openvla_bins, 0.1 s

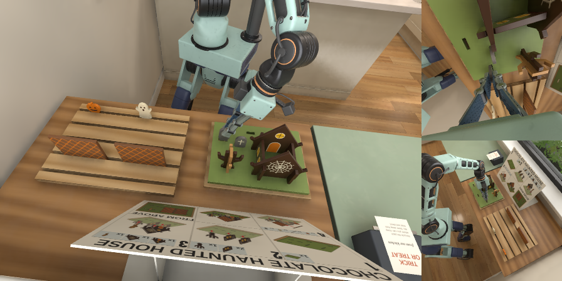R 51 -33 624, -39 49 78, -10 82 -57, 7. Camera 545, 7 -58 -81

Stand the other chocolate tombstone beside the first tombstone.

128 129 128 128 128 128 0
